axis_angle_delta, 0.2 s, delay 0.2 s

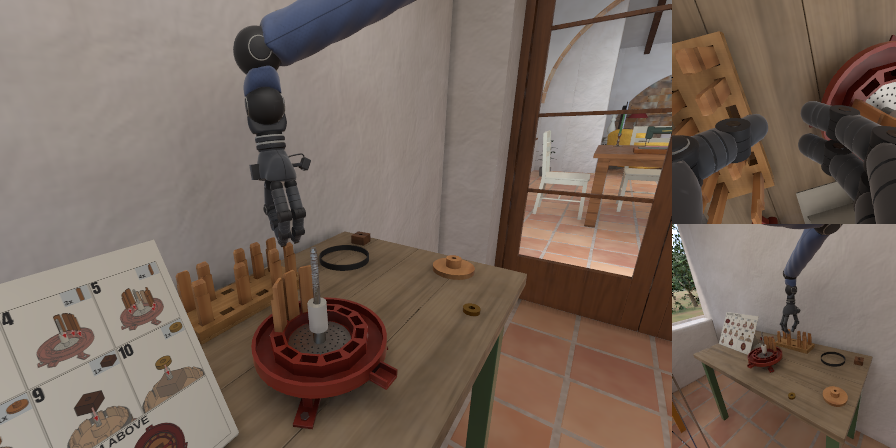R 739 -448 189, -9 8 -99, -76 64 12, 26, tips 0 -25 176, 15 23 178, -15 24 178. Base. Camera 427 132 418, 30 -90 -31, -95 -30 -5

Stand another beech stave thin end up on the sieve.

position: 7.7 -8.6 -2.3; rotation: -0.12 -0.17 0.98 13.1; gripper: 2.7; thumb: 0.0 0.0 0.0; index: 0.0 0.0 0.0; middle: 0.0 0.0 0.0
base: 0.0 0.0 0.0
